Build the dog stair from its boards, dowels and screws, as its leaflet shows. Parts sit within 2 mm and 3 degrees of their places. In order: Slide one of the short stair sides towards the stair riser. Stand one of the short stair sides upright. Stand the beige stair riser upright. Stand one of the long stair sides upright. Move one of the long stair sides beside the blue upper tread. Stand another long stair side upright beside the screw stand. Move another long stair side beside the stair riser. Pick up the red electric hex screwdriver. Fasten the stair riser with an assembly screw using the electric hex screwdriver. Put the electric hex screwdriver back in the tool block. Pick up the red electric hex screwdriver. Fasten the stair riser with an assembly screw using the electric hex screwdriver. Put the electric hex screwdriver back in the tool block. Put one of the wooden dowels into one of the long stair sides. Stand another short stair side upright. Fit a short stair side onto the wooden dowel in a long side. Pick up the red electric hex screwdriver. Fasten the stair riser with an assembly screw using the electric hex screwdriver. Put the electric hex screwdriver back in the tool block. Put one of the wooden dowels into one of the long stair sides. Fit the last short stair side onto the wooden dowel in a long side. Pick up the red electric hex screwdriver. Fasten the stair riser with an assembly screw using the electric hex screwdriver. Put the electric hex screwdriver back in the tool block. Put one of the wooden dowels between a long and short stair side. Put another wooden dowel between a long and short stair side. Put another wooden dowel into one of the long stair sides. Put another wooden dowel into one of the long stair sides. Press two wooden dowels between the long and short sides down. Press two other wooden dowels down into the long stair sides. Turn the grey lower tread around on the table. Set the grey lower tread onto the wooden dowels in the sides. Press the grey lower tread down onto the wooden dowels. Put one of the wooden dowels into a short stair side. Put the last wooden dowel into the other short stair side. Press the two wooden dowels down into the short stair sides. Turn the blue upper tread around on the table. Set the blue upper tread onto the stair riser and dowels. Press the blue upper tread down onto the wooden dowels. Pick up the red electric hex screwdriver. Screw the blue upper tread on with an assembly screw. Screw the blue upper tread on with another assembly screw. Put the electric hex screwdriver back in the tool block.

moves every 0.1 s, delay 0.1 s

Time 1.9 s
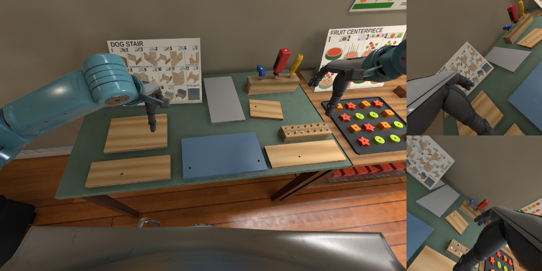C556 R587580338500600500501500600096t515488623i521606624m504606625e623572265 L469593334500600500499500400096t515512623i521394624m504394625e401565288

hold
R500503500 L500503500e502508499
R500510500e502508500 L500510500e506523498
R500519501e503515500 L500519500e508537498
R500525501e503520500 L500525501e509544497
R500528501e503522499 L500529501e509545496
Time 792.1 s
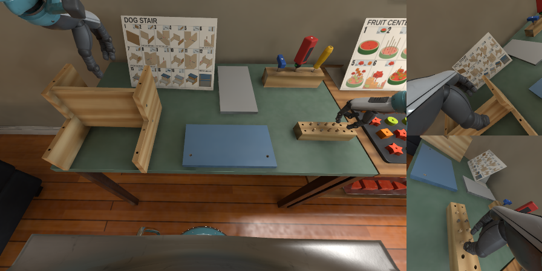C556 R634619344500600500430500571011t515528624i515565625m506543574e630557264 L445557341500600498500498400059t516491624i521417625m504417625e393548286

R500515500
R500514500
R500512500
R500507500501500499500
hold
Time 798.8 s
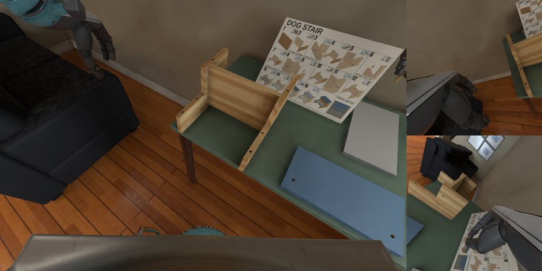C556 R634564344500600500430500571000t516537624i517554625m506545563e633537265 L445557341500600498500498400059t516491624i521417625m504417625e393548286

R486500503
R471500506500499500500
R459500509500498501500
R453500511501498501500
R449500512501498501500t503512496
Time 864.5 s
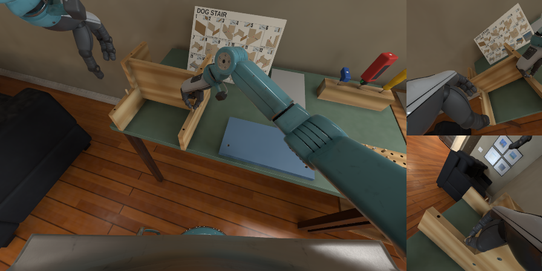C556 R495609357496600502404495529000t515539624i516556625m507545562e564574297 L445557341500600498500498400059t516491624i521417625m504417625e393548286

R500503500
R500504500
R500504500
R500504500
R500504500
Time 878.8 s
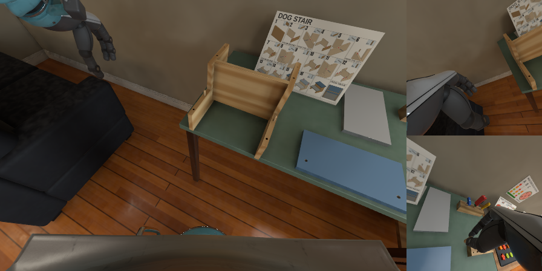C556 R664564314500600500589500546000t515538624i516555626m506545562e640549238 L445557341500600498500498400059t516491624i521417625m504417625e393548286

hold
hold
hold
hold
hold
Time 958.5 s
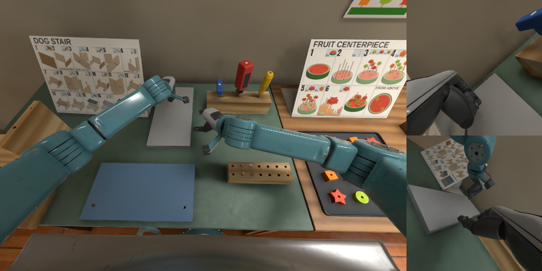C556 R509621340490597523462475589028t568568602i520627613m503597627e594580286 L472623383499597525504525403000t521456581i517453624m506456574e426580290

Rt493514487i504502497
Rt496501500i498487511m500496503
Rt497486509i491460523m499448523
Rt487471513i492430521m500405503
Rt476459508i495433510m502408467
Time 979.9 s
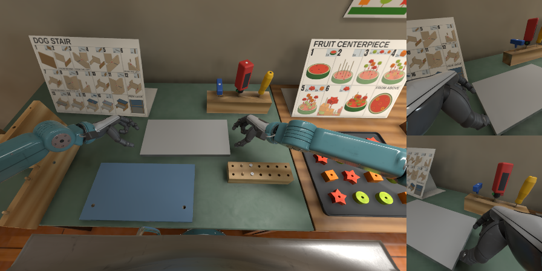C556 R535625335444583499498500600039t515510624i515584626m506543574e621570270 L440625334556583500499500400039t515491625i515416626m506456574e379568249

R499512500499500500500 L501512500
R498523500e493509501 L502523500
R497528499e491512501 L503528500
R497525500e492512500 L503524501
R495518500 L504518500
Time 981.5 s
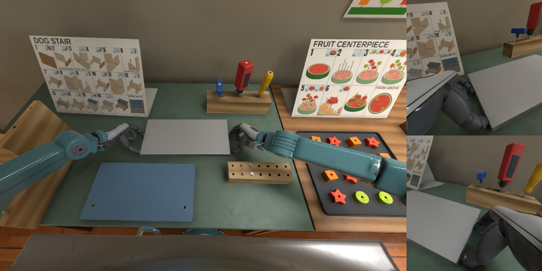C556 R532637335445584499500501600040t512509624i513583625m506543574e616576271 L443637335555584500501499400040t511491624i513416625m506456574e384576250

R486503499t508501501i505502501 L514502499
R485503498i505503501 Lt509499501
Rt509502501i506503501 L515503499t510499501i506499501
Ri506504501
Rt510502501 Lt511499500
R484502498t511502501i507504502 L515502499t512499500i507499501
R484500498 L515500499t513499500
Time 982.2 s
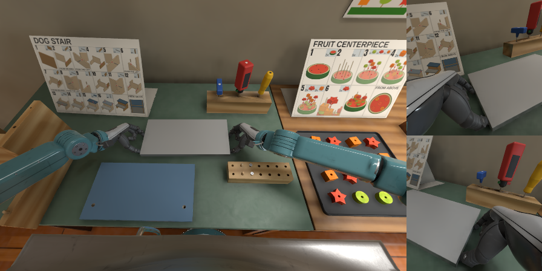C556 R532637336446584499500501600040t512509624i513583625m506543574e615576271 L443637335554584500501499400040t512491624i513416625m506456574e384576250

R484497498t512502500i508504501 L515497499i508500501
R484493498 L515493499t514500500
R484491497t505502500i503498500m500500499 L515491499i509501501
Rt504506500i502490500m500500497 Lt515501500i509502501
Rt504509500i502486500 L515496498
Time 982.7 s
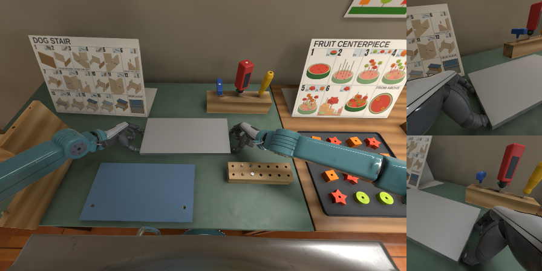C556 R532636335446584499501502600038t510512624i512586625m506543573e616576271 L443635334554584500501500400039t514489624i515414625m506456574e383575249

Rt505507500i503488500m500500497 Li508503501
Rt506505500i503490500m500500497 Lt513501501
R483494497t506500500i503494500m500500497 L514496499
R483486496t506499500i503495500m500500497 L514488499
R483476496t507498501i503496500 L515478499t507501500i503501500
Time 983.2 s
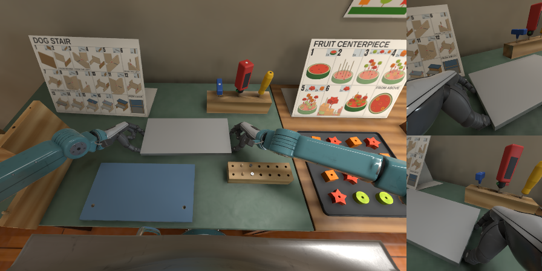C556 R532636335447585500502502600035t508515623i512585625m506544569e616576271 L443635334554584500501499400040t516492625i516417626m506456574e383575249

R484464496t507497501 L515467499t502495500i501506500m500500499
R484457497i503496500m500500501 L515460498t501490499i501510499m500500497
R485454497t507496501i503497501m500500502 L514455498t503487499i503512499
R485453496m500500503e504480510 L513454498i503511499m500500497
R485454496 L513456498t504495500i503506500m500500497
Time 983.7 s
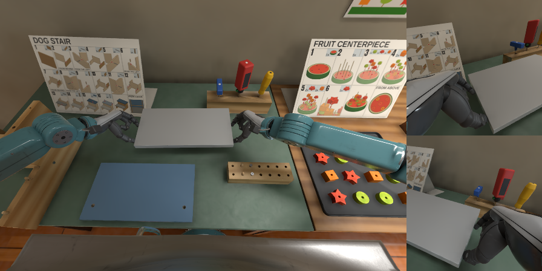C556 R532618335446584500502501600035t508514624i512584625m506543569e619570272 L444618335554584501502500400032t512485624i513419625m506456572e379569249

R485458496m500500502 L514460497t503500500i502503500m500500497
R486466496 L514468497t503502501i502501501m500500497
R486474496m500500501 L514476497t504504501i503501501m500500497
R486484496 L514485498t504505501i502500501m500500499
R486491496i503498500m500500501 Lt504505500m500500501
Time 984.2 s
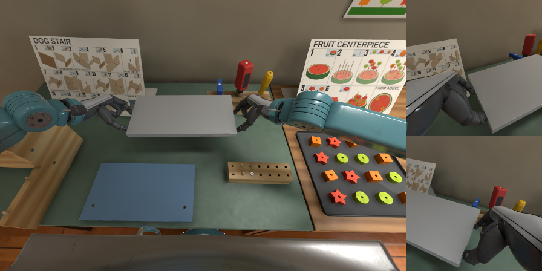C556 R532603336446584500502501600036t508514624i512585625m506543571e622562275 L444602335554584501503499400031t511483624i513417625m506456567e376562250

L513497497t505505500i503501500m500500502
Lt505505500i503501500m500500503
hold
Lm500500502 B497501500
Li503502501 B487505500
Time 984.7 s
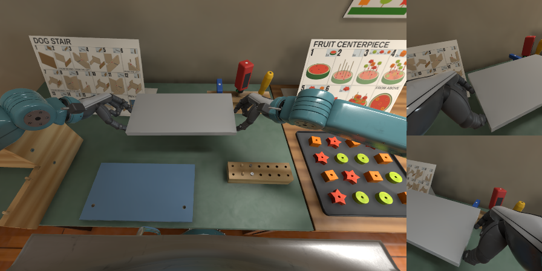C556 R532602336446584500502501600036t509513624i512586625m506543572e622561275 L444602335554584501503499400035t510486624i512415625m506456570e376561250

Lt505503501m500500501 B474511499
R485495493 Lm500500501 B462516499
B452520499
Lm500500501 B447522498
B446523498
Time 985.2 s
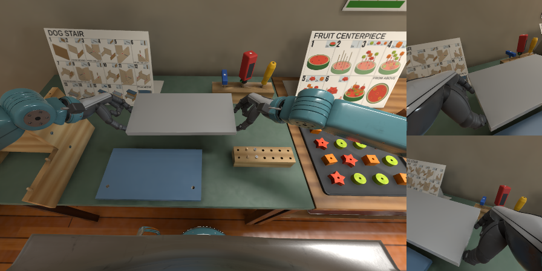C556 R532602336446584500502501600036t509513624i512586625m506543572e623561278 L444602335554584501503499400036t510487624i512414625m506456572e377561253

B449522498
B455519499
B464514499
B477509499
B490504500
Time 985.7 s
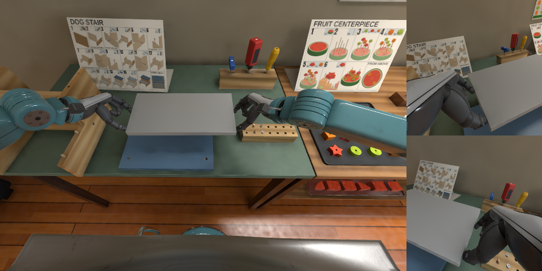C556 R532602336446584500502501600037t509513624i512586625m506543572e622561277 L444602335554584501503499400036t510487624i512415625m506456572e377561252

B497505500
B496511500
B491519499
B485528499
B481536499
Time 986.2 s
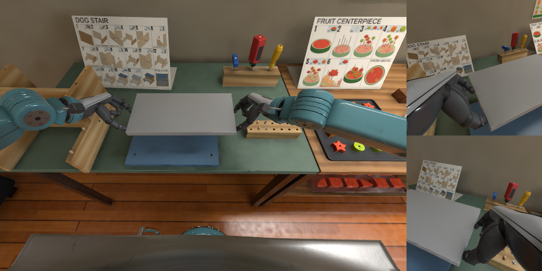C556 R532602336446584500502501600037t509513624i512586625m506543572e623561276 L444602335554584501503499400036t510487624i512415625m506456572e377561250

B478543498
B475548498
B473553498
B471556498
B470559497
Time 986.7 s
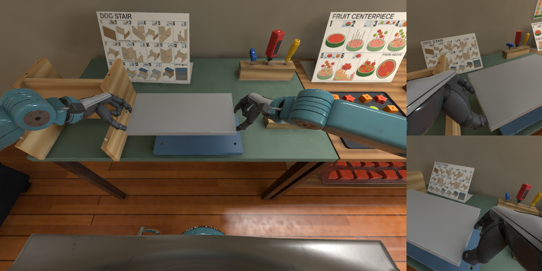C556 R532602336446584500502501600037t509513624i512586625m506543572e621561275 L444602335554584501503499400036t510487624i512415625m506456572e376561250

B469561497
B469561498
B469560498
B470557498
B472554498
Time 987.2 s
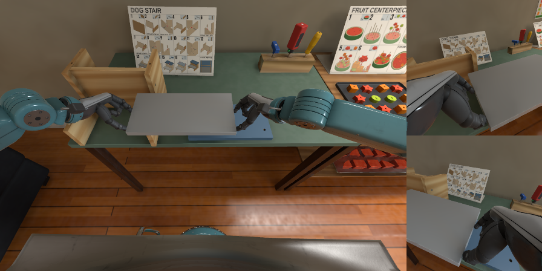C556 R532602336446584500502501600037t509513624i512586625m506543572e625561277 L444602335554584501503499400036t510487624i512415625m506456572e380561252

B475549498
B478544498
B481538498
B484531499
B488522499
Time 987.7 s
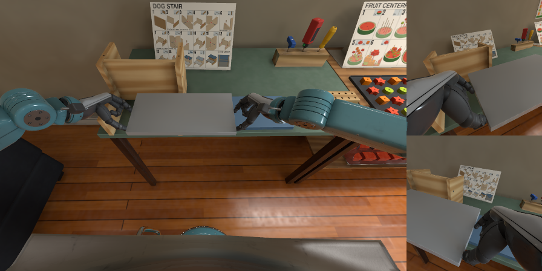C556 R532602336446584500502501600037t509513624i512586625m506543572e622561275 L444602335554584501503499400036t510487624i512415625m506456572e377561250

B493514500
B497507500
B502508500
B508518499
B514533498
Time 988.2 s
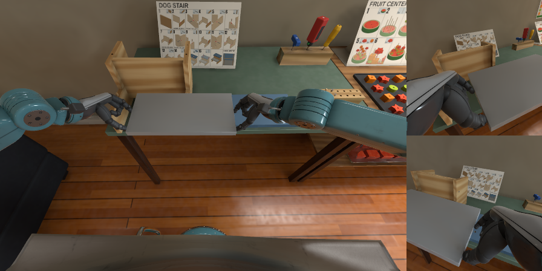C556 R531602336446584500502501600037t508513624i512586625m506543572e622561275 L443601335554584501503499400036t510487624i512415625m506456572e376561250

B518545498
B520551498
B520552498
B519549498
B516541498
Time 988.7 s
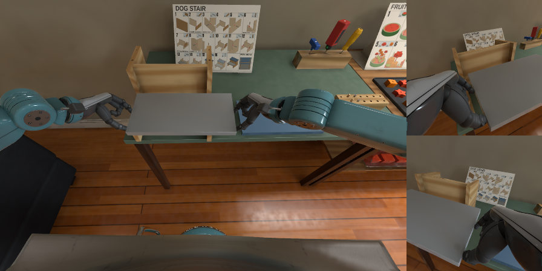C556 R532602336446584500502501600037t509513624i512586625m506543572e622561275 L444602335554584501503499400036t510487624i512415625m506456572e376561250

B512529499
B506515499
hold
hold
hold
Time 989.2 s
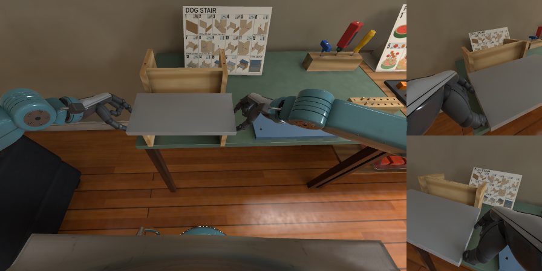C556 R532602336446584500502501600037t509513624i512586625m506543572e621561275 L444602335554584501503499400036t510487624i512415625m506456572e376561250

hold
hold
hold
hold
R486495498498496503500 L513497499498503496500
R484493500495497502500 L512497502496503496500
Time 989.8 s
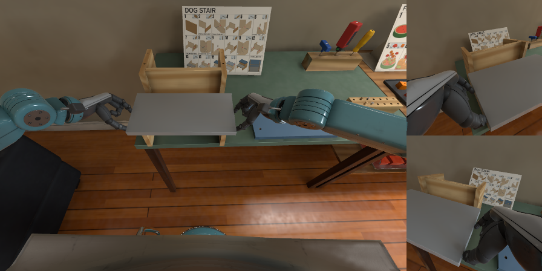C556 R532602336446584500502501600037t509513624i512586625m506543572e622561275 L444602335554584501503499400036t510487624i512415625m506456572e376561250

R484497507 L512501509497503496500
R485505512 L513507514
R487510513 L514511514500503497500
R487510509 L514511510
R486504503 L513506504
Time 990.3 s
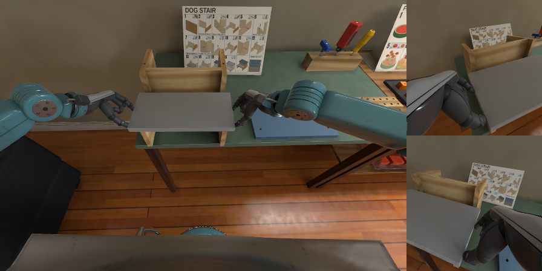C556 R531605342447585496503506600037t508513624i512586625m506543572e618562279 L443605341555584497504494400036t509487624i512414625m506456572e380567256

R486499498
hold
hold
hold
R486498497 L514499499502503497500
R486500500502495504500 L515501499
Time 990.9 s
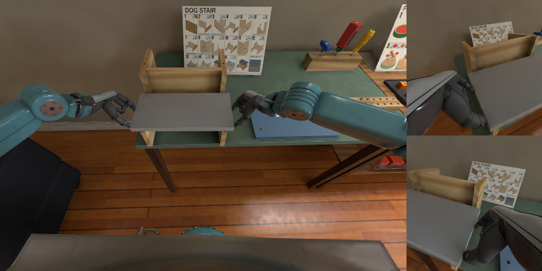C556 R531606343447585496503506600037t508513624i512586625m506543572e617563279 L443607342554584497504494400036t509487624i512414625m506456572e381567256

R486501500 L515501499503503497500
R486501499503495504500 L515501498
L515500498
hold
hold
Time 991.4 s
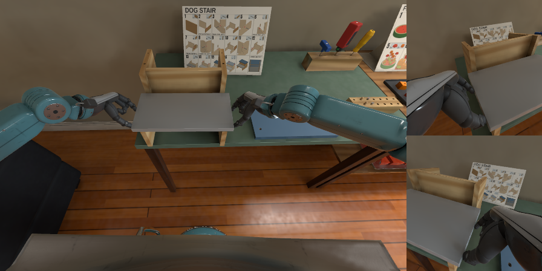C556 R531609344446584498502504600037t508513624i512586625m506543572e617564279 L444608343554584499504496400036t509487624i512414625m506456572e381568256

hold
R485497496501496503500 L515499497
R485498495501497503500 L515501497
R485500495 L514502497
R485500496 L514502497
R485500497 L514502497
